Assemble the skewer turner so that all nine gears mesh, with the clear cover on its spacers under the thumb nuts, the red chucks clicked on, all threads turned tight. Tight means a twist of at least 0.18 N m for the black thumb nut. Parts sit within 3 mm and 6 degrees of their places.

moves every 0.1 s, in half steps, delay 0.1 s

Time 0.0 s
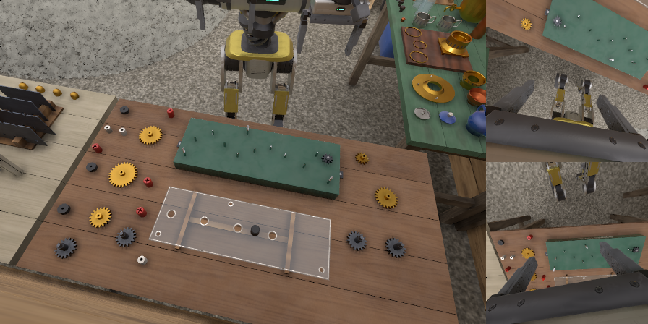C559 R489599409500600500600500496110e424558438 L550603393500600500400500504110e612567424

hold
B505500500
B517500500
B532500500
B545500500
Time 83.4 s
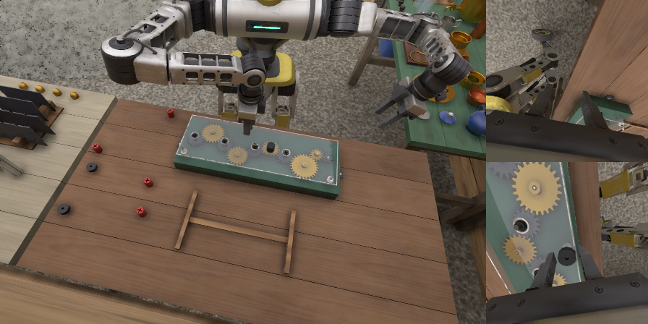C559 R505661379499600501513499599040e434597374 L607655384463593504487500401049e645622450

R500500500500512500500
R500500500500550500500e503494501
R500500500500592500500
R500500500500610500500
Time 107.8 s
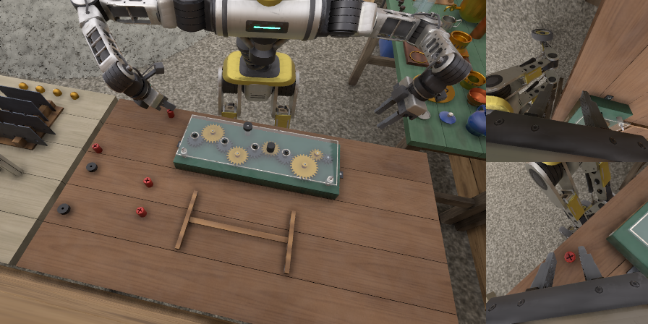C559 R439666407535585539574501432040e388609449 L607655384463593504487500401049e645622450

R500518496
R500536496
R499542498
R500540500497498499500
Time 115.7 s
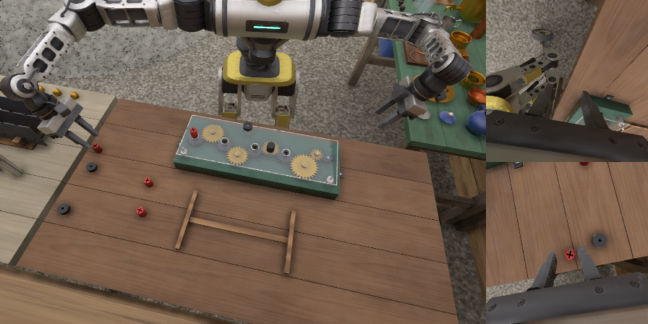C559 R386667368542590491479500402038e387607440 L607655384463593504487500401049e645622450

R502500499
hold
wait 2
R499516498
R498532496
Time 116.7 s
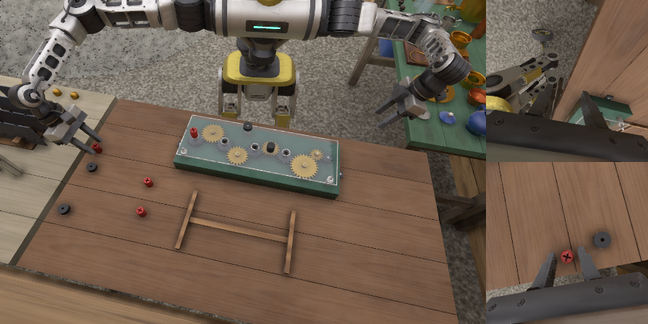C559 R386675367542590491479500402038e388608438 L607655384463593504487500401049e645622450

hold
R500502500500500500462
hold
hold
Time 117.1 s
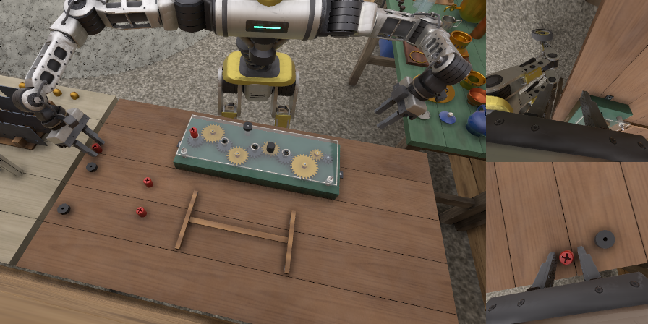C559 R386677367542590491479500402026e388608437 L607655384463593504487500401049e645622450

hold
R500496500
R503482501
R513464498
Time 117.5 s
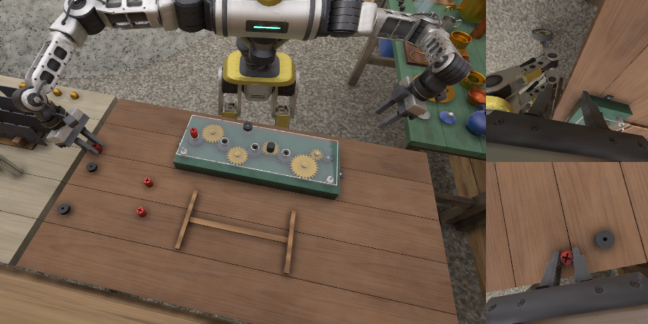C559 R386676367542590491479500402021e388608437 L607655384463593504487500401049e645622450

R547448497500496500500
R584440495500494500500
R609444497500492500500
R622454495500490500500
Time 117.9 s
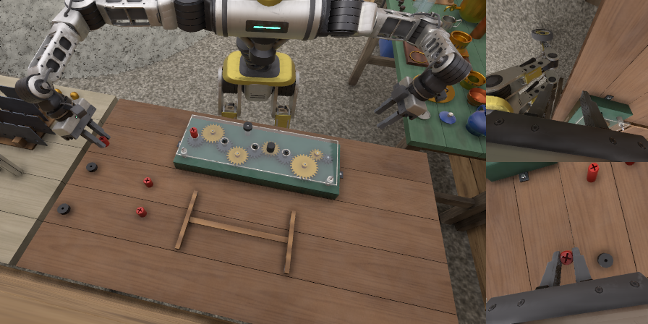C559 R399665366541591492482500402021e387607441 L607655384463593504487500401049e645622450

R625460493502490499500
R627464493501490497500
R628468494501490497500
R628472494499490498500
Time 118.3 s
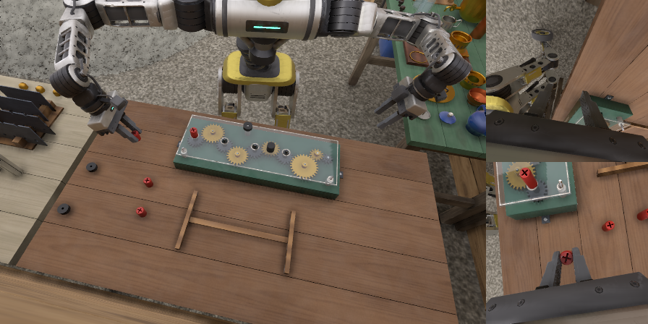C559 R427656365542591496489500401021e387607439 L607655384463593504487500401049e645622450

R628474494499488498500e507484437 Le500502500
R630476494500488500500
R629478492500490500500
R630484494501490497500
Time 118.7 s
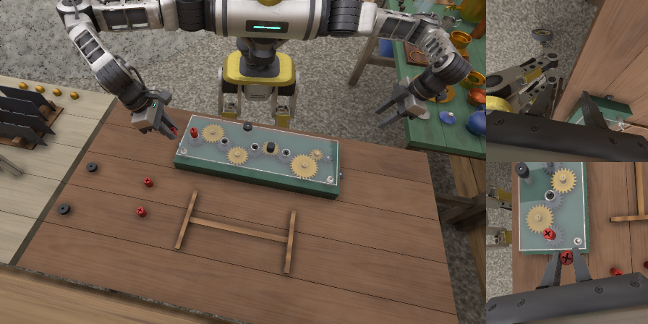C559 R456650364542591499498500400021e389603425 L607655384463593504487500401049e645622449

R630486494501490497500e544474402
R630490494499490498500
R630494494499490498500
R629502492499490498500
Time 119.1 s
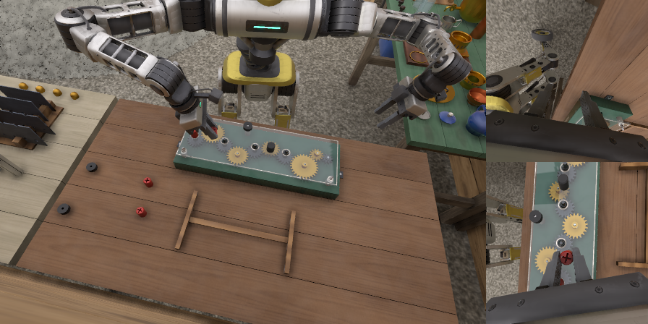C559 R485648363542591503506500400021e399598403 L607655384463593504487500401049e645622449

R620516492500492500500
R603528493500492500500
R564532496e549506459
R530532497499498498500e523504483
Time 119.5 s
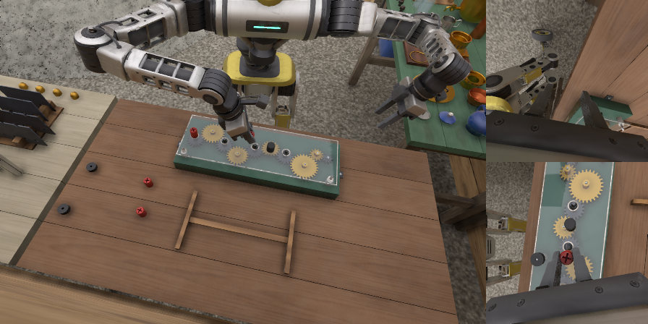C559 R509652362541591506513501401021e417597384 L607655384463593504487500401049e645622449

R509520496e508504494
Re502504499
hold
hold
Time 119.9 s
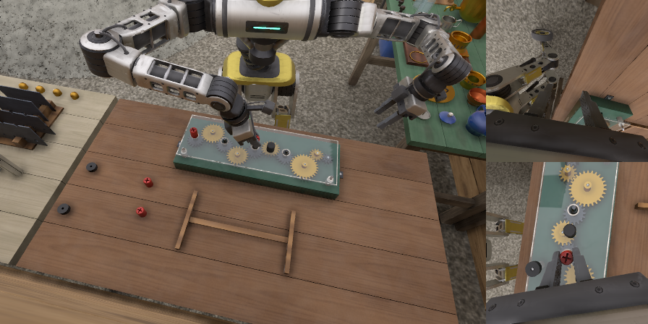C559 R512655361542591506513500401021e420598381 L607656384463593504487500401049e645622449

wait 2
R501500502
R500502504
R501508502
R500514500
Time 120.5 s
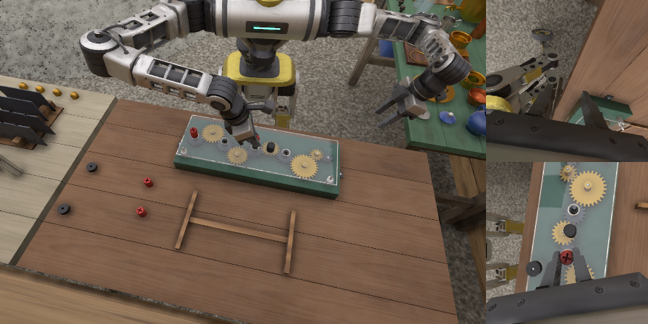C559 R512655362542591506513500401021e420598381 L607655384463593504487500401049e645622449

R500520500
R500522500
R503520501
R503518501
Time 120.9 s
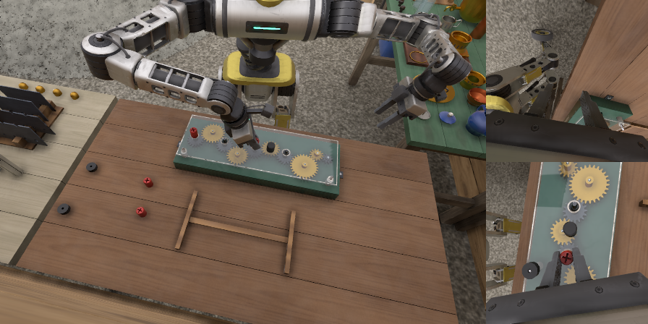C559 R512659362542591506513500401021e420600381 L607655384463593504487500401049e645622449

R503520501
R503526501
R503526501501500502500
R503522501
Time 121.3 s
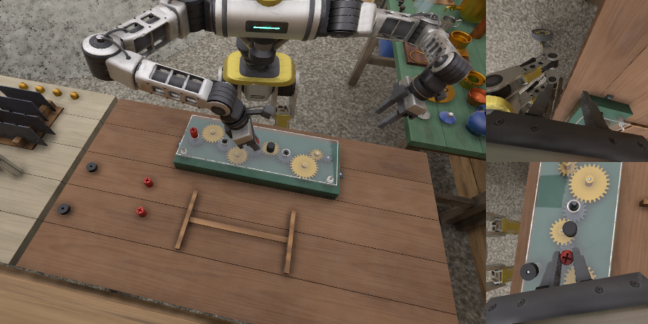C559 R512660362543590505513500401021e420601381 L607655384463593504487499401049e645622449

R503514501
R500504500
R500498500
R500492500
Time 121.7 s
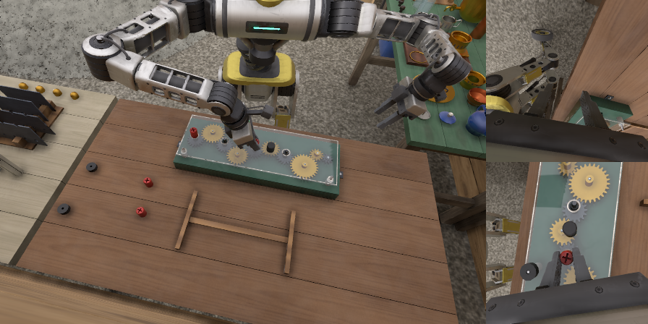C559 R512660362542590506513500401021e420601381 L607656384463593504487500401049e645623449

hold
hold
hold
R500500500
R498504501500500500512
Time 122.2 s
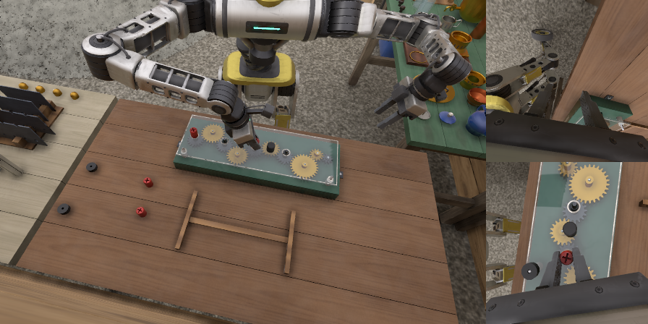C559 R512659362542591506513500401021e421600381 L607655384463593504487500401049e645623449

hold
hold
hold
R500496500
R500482500
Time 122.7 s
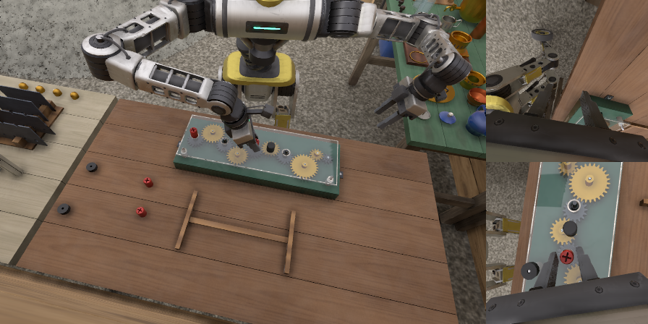C559 R511659362542591506513500401033e420600381 L607655384463593504487500401049e645622449

R494466496500502500500
R460460486499514498500
R423462473499528498516
R394474464501538497500
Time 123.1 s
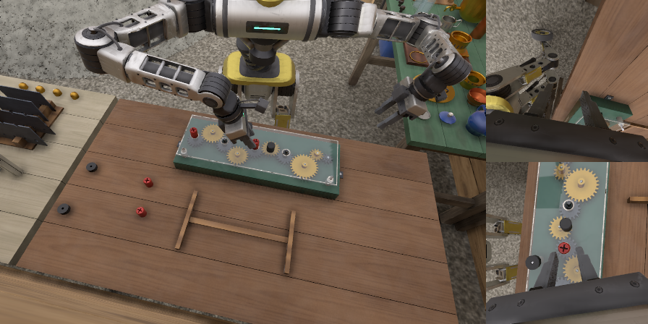C559 R505652359543590502505499400033e417598384 L607655384463593504487500401049e645622449

R381488459501542497500e423500581
R377498456500542496500
R377502456498542496500
R376504457499542498500
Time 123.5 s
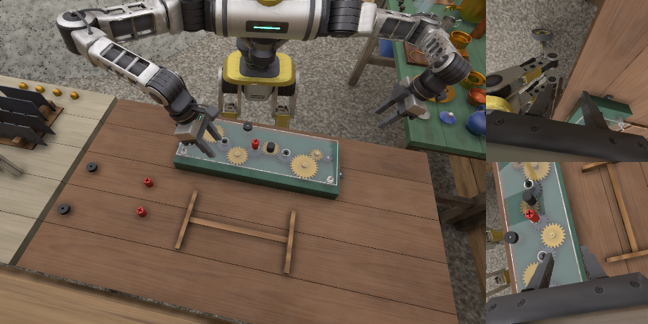C559 R479649350544589488474500403049e401599401 L607655384463593504487500401049e645622449

R376504457499542498500
R375506456499544498500
R375508456499544498500e482506546
R376510457497542499500e486504540
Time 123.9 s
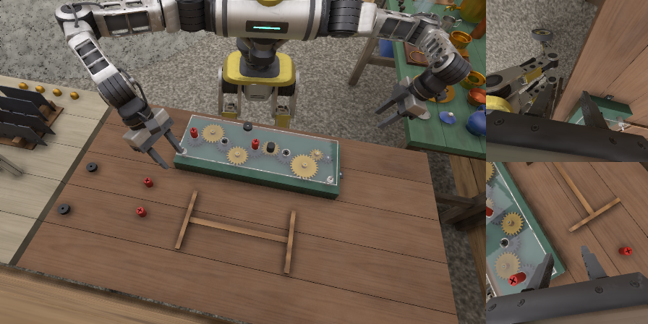C559 R451651341539588473443500418049e392602416 L607655384463593504487500401049e645622449

R376510457497542499500e490504534
R374512458497544499500
R373512456497544499500
R374516458497542499500
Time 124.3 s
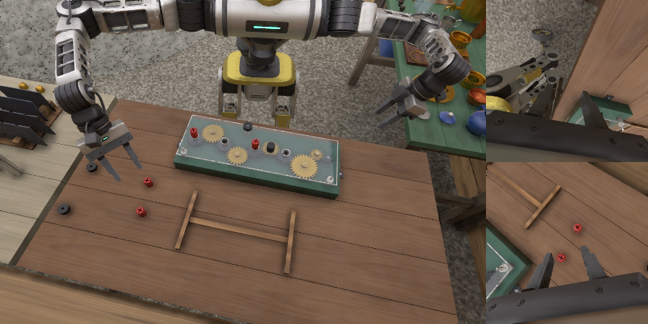C559 R423653331530587460420500440049e390603423 L607655384463593504487500401049e645622450

R374518458497542499500
R375522460496544500500
R377526461496542500500
R387532463496538502500
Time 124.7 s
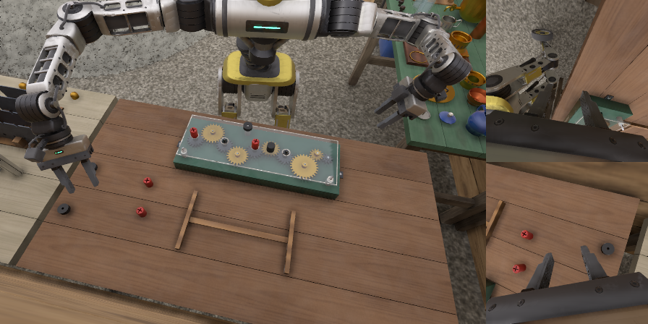C559 R394657322516586451405501470049e390605422 L607655384463593504487500401049e645622449

R402536467498534501500
R436534477498522501500
R470530488498512501500e506504480
R490518494
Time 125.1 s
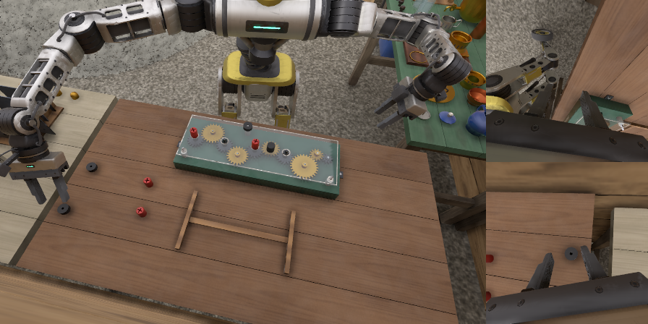C559 R376665317505585448400500490049e393608415 L607655384463593504487500401049e645622449

R498504496
hold
hold
R505518496
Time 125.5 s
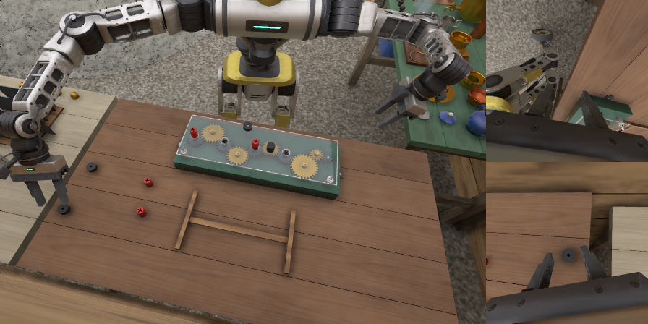C559 R375666316504585447400500492049e393608413 L607655384463593504487500401049e645622449

R506536493500502500500
R503544496
R500540500
R500530500
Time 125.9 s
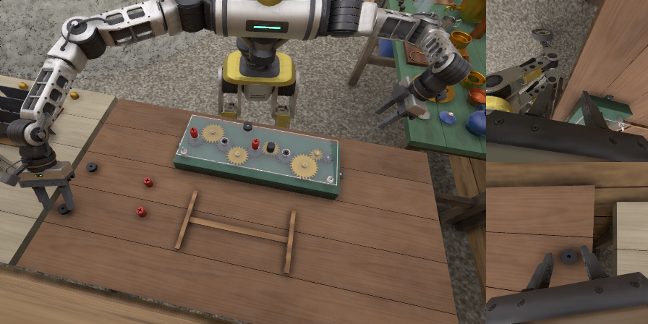C559 R376674316504585447400500493049e394610412 L607655384463593504487500401049e645622450

R502518499
hold
R500502500500500500460
R500500500500500500460
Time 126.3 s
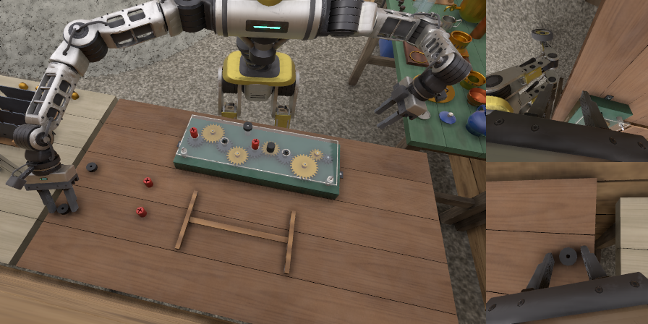C559 R376677315504585447400500493049e394611411 L607655384463593504487500401049e645622450

R500500500500500500463
hold
R500496500
R504482500
R516466501500498500500
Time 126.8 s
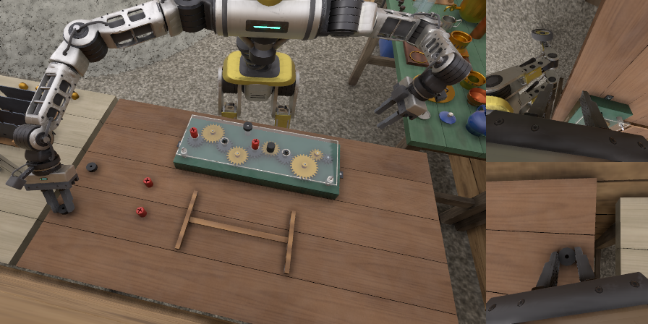C559 R376677315504585447400500493028e394611411 L607655384463593504487500401049e645622450

R554458506500488500500
R593456509500478500500
R616462511500474500500
R625468511500472500500
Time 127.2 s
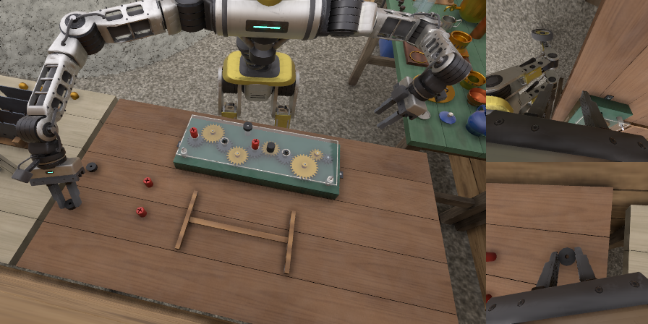C559 R388669316508585448401500484028e392608415 L607655384463593504487500401049e645622449

R629474511502472499500e500484500 Le500502500
R632478512501470497500e504486489
R632480512499470498500e506492484
R630482513500472500500e510492475
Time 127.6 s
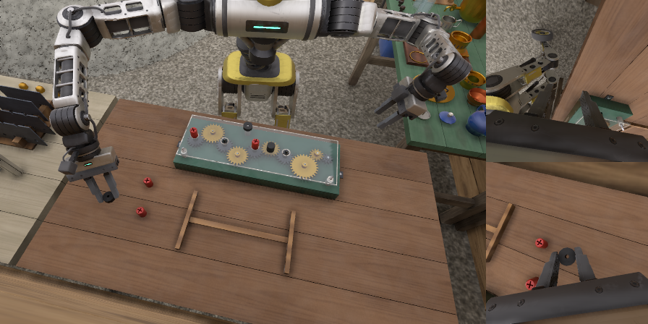C559 R416662319519585451407500463028e392605416 L607655384463593504487500401049e645622449

R630484513500472500500e515490466
R630484513500470500500e519490460
R630486513502470499500e524490453
R630486513502470499500e531490445
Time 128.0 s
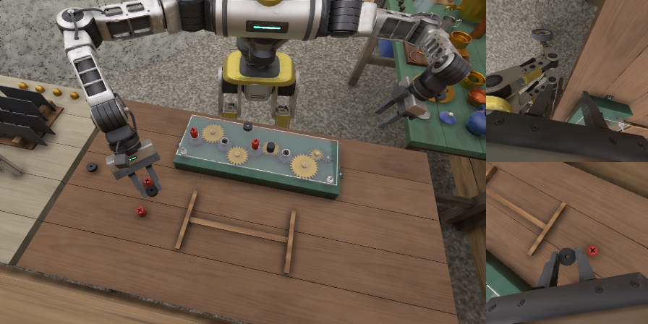C559 R445658322529585456418499443028e395603409 L607655384463593504487500401049e645622449

R630486513499470498500e537492443
R630486513499472498500e544490439
R629490514500472500500e550486438
R629490514500470500500
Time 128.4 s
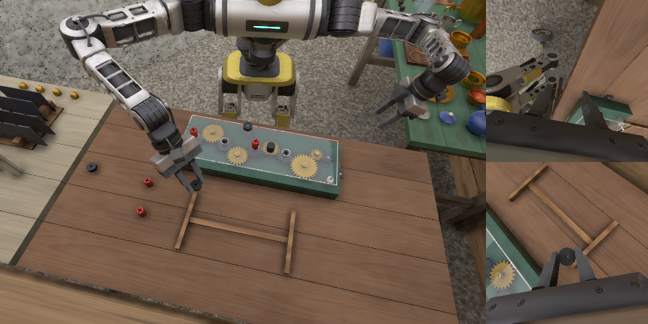C559 R475656325539585464432500426028e403600396 L607655384463593504487500401049e645622449

R630490513500470500500
R630492513499472498500
R629492516499472498500
R629492516500470500500e590498446
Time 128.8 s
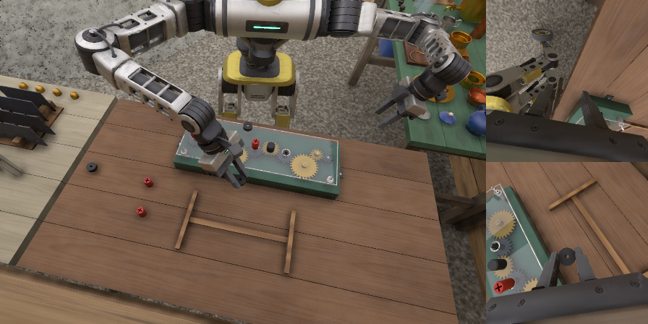C559 R504654328546585474451500413028e419599382 L607655384463593504487500401049e645622449

R629494514500470500500e597500452
R629496514499472498500e601502461
R627498515499472498500
R627498515500472500500
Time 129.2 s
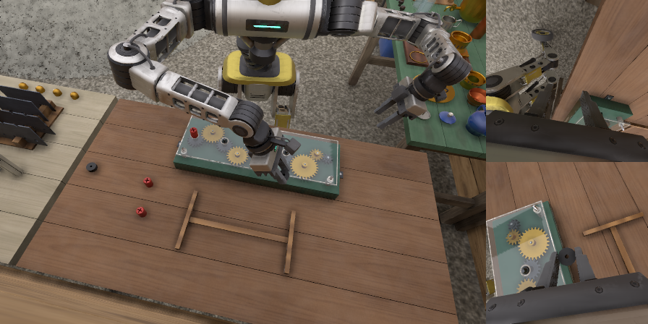C559 R533652332551585485472500404028e440599371 L607656384463593504487500401049e645622450

R620502514500474500500
R606508514499476498500
R573512509499482498500
R542512504500490500500
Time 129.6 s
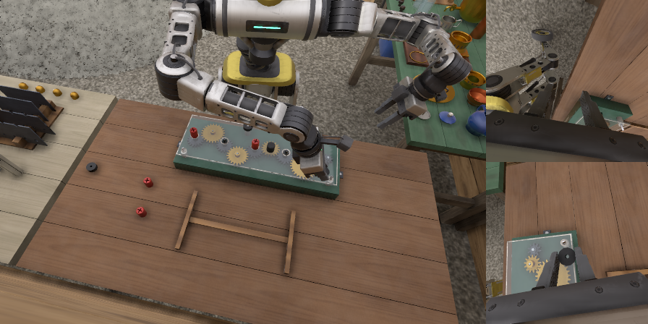C559 R559653335553585496492500400028e465603368 L607655384463593504487500401049e645622449

R518508500
hold
hold
hold
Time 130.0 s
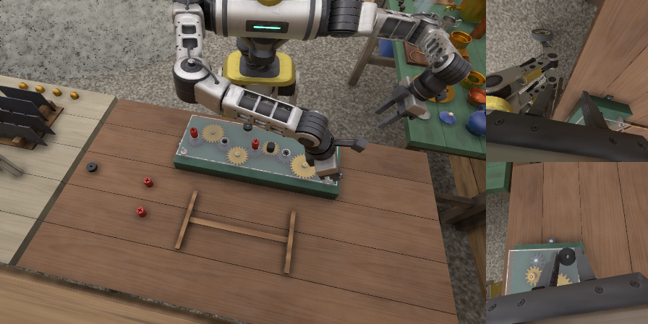C559 R565655336553585498496500400028e471605368 L607655384463593504487500401049e645622449

hold
R499500498
R498500496
R498504496499500498500
R499510498
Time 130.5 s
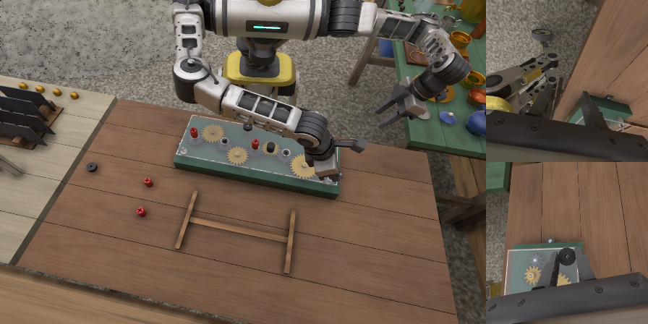C559 R565655335553585498496500400028e471605368 L607655384463593504487500401049e645622449

R500514500
R500516500
R500516500
R500514500
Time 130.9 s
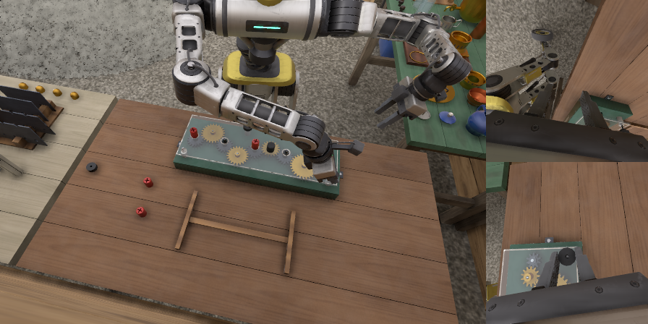C559 R565658335553585498496500400028e471607368 L607655384463593504487500401049e645622449

R500508500
hold
hold
R499498498498500501512
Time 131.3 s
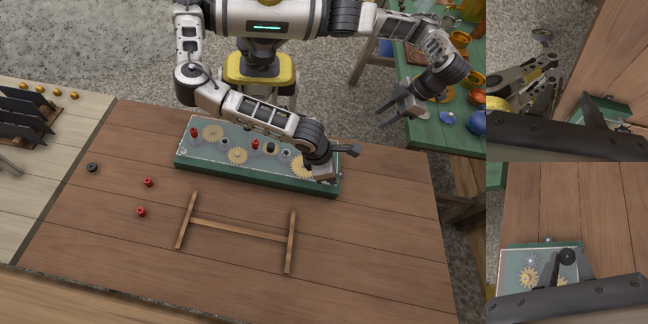C559 R565660335553585498496500400028e471608368 L607655384463593504487500401049e645622449

hold
hold
hold
R500498500 L499498498
R498484501 L494488492500494500500
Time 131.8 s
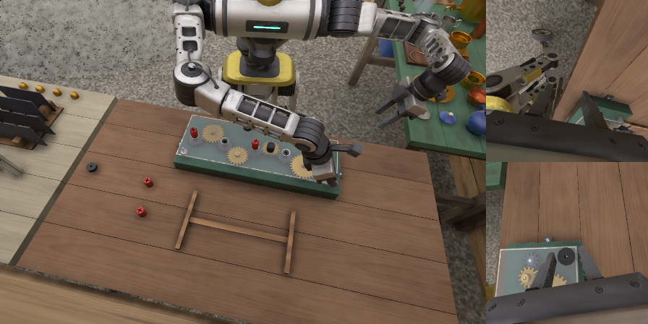C559 R565659335553585497496499400040e471608368 L607655384463593504487500401049e645622449

R491468500 L484476481500482496500
R453464494501500502500 L462470454501460488500
R412470487501500502497 L441470428501436484500
R387480481501500502500 L426476415503422483500
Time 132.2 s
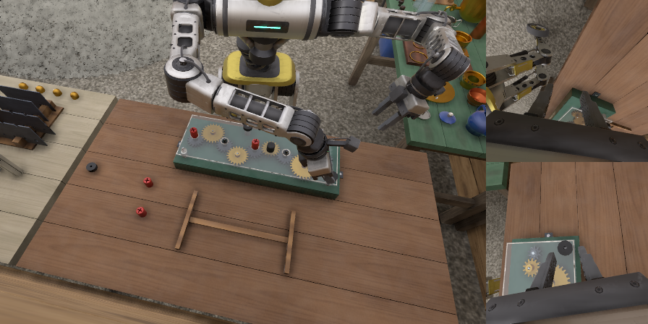C559 R558653334552585497496499400040e467604368 L601650376468595497510500400049e646617444

R379490482502500504500 L423486413506416484500
R379496482502500504500 L423494413510414484500
R378498481502500504500 L423498413513414485500e446396359
R378502481500500504500 L423504413514414487500e420406361
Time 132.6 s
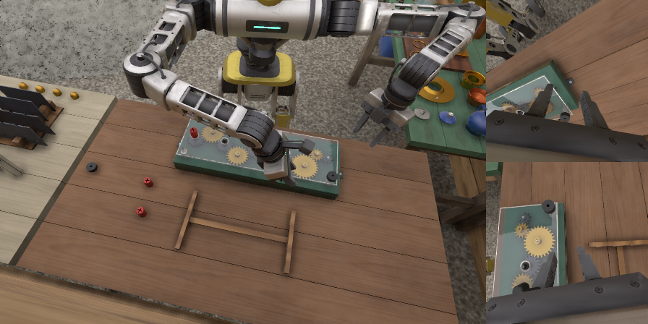C559 R531651330551586497496499400037e445603370 L584647357486598489567501426049e644598419

R378504481500500504500 L425508416515416489500e406430372
R379504482502500504500 L426518424514422493500e404458391
R379506482502500504500 L435524433513430496500
R379508482 L457526456510452498500
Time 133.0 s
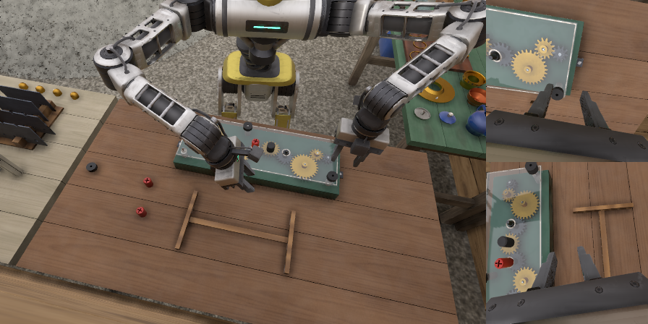C559 R503651326549587497496499400037e427604377 L568650340499600497597500478049e625582390

R380510480500500504500e450500535 L480524476504476500500
R380510482500500504500 L493514490500490500500
R380510482500500504500
R378516481500500504500 L502500499500500500500
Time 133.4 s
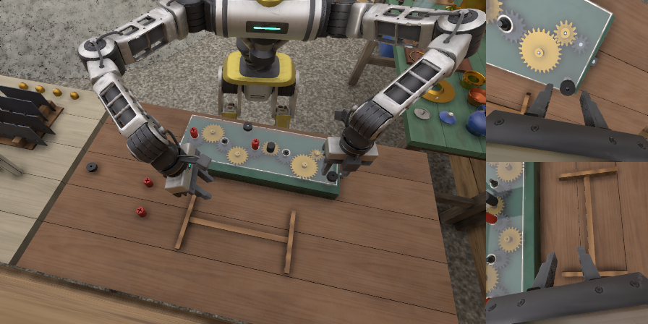C559 R476653321546589497496499400037e415605384 L563654335500600500600500495049e616583382

R379518482
R380522482502500504500
R382526481500500504500 L500500500
R392532483500500504500
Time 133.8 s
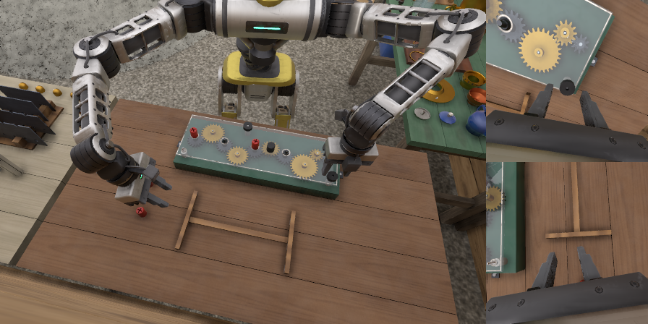C559 R449658317544590498496500400037e410608389 L564654335500600500600500495049e616583382

R407536487
R440534491
R471528494499500503500
R489516496
